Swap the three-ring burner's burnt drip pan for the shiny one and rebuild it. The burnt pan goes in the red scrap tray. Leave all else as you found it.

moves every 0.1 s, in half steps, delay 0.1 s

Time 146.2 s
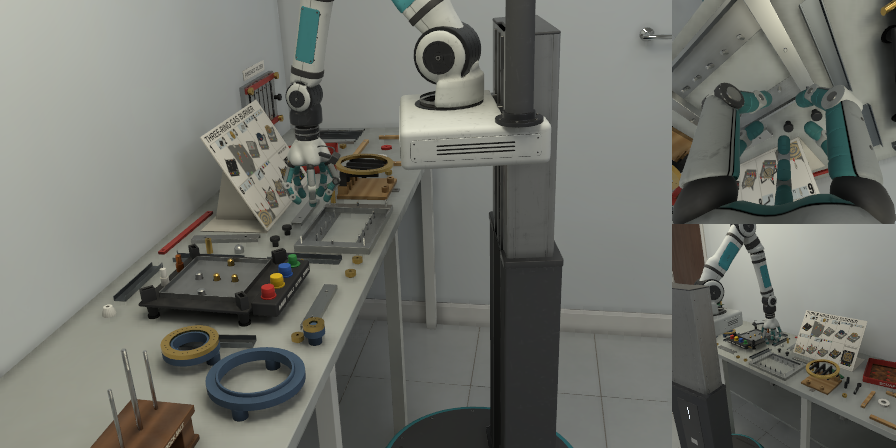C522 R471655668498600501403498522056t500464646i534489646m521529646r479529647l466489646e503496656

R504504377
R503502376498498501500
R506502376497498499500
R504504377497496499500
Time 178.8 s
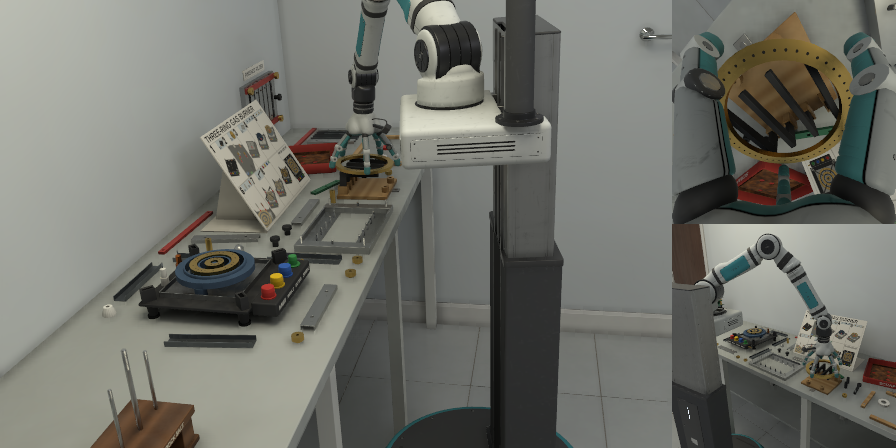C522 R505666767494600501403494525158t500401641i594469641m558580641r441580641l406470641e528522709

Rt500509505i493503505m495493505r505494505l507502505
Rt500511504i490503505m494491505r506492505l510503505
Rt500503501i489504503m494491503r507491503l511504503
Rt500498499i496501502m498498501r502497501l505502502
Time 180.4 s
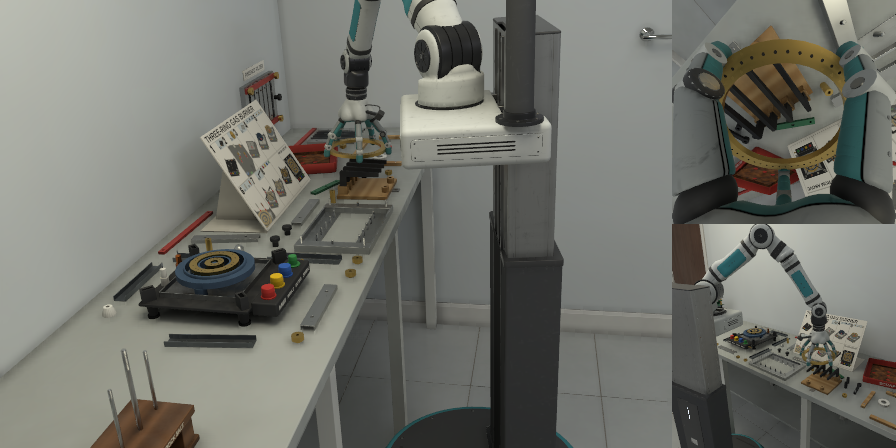C522 R500652757494600501403494525158t500408644i588472645m554574645r447574645l413471645e527510699

R441498389
R441498386
R441498386499500498500
R439496387
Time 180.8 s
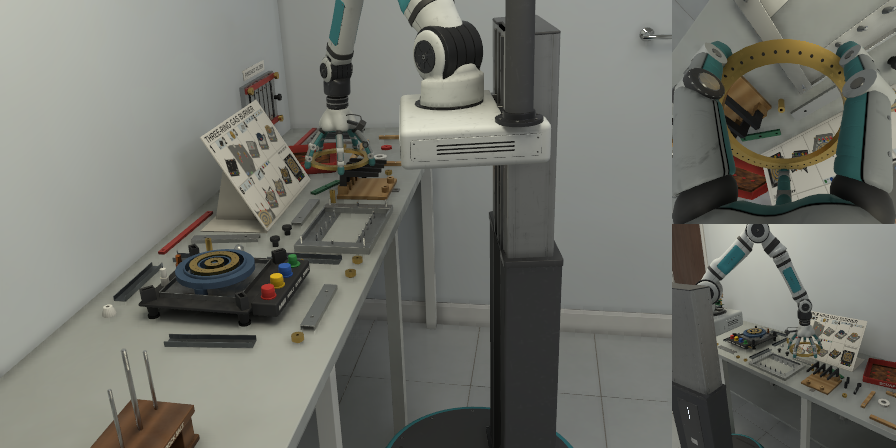C522 R485652731496600501404496526158t500408645i588472645m554574645r447574645l413471645e517502686

R439496387t500512504i478505506m490484505l520506506
R441496386
R441498386
R439498387499500498500
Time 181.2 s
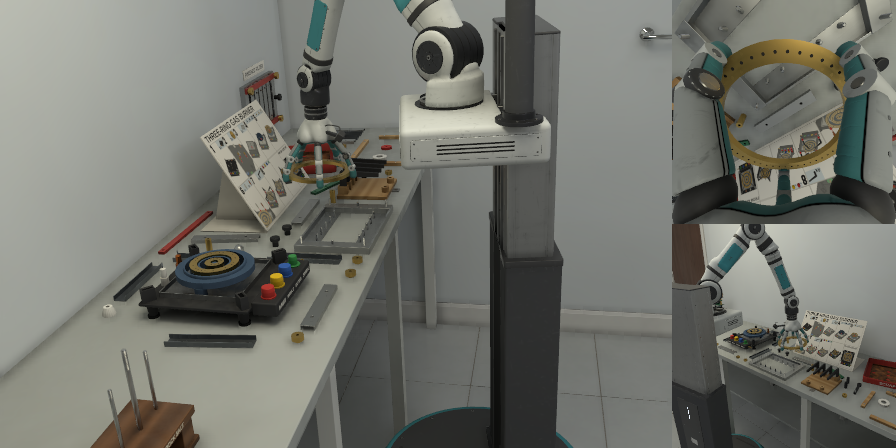C522 R471652706496600501404496526158t500408645i587471645m554573645r447574645l413471645e509499674

R439498387
R439496387
R441496389t501513504m489485506r510486505l520505506
R441498389497502499500
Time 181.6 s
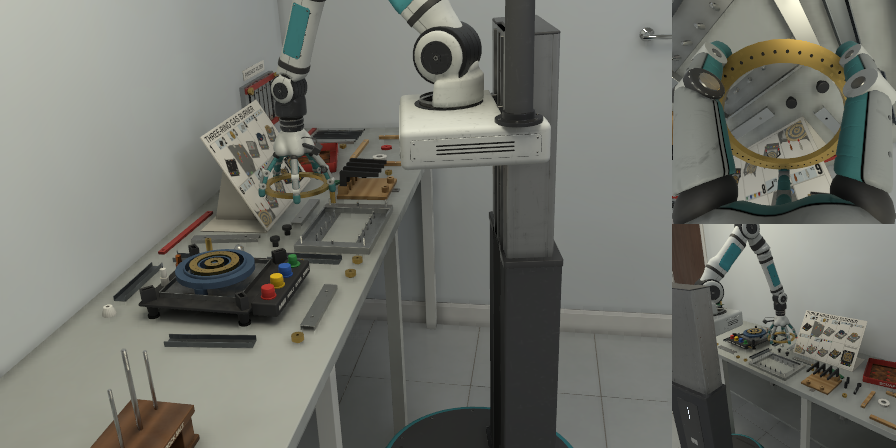C522 R460652685498600502404497526158t500408644i587471645m554573645r447574645l413471645e503499664

R439498387
R438498388
R439498390
R439498390497500499500
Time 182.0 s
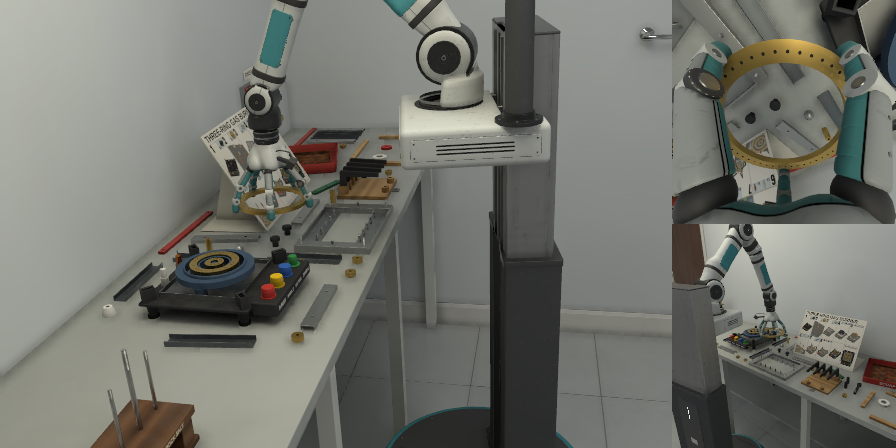C522 R445653658498600501404498528158t500408645i587471645m554573645r447574645l413471645e494501648

R439496390
R439498390
R438498388
R439498390497500499500
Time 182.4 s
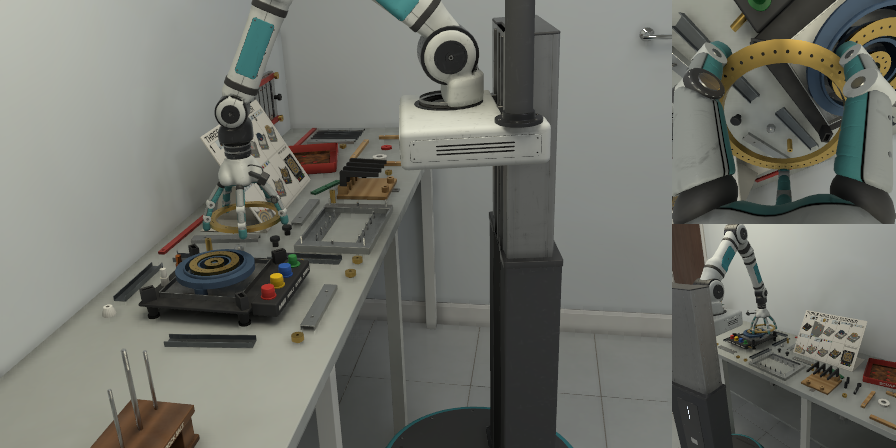C522 R431653633499600501404499528158t500408645i587472645m554573645r447574645l413471645e489505635

R441496393t501514505m490484506r509486505
R450500411
R462508432
R478526460
